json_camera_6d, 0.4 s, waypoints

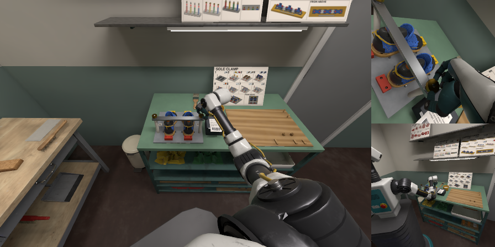R 97 -42 826, 0 71 70, -50 -61 62, 14, tips 17 27 107, 18 67 108, 7 44 70, -10 42 62, -21 41 55. Base. Head -30 45. Camera 710, 0 -71 -71
{"arm": {"position": [0.097, -0.042, 0.826], "rotation": [-0.868, 0.348, -0.353, -0.496, -0.612, 0.616], "gripper": 0.014, "thumb": [0.017, 0.027, 0.107], "index": [0.018, 0.067, 0.108], "middle": [0.007, 0.044, 0.070], "ring": [-0.010, 0.042, 0.062], "little": [-0.021, 0.041, 0.055]}, "base": [0.000, 0.000, 0.000], "head": [-0.524, 0.785]}

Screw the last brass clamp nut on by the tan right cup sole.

{"arm": {"position": [0.096, -0.042, 0.826], "rotation": [-0.869, 0.348, -0.353, -0.495, -0.612, 0.617], "gripper": 0.019, "thumb": [0.015, 0.023, 0.107], "index": [0.020, 0.071, 0.107], "middle": [0.007, 0.044, 0.069], "ring": [-0.010, 0.042, 0.062], "little": [-0.021, 0.041, 0.055]}, "base": [0.000, 0.000, 0.000], "head": [-0.522, 0.784]}
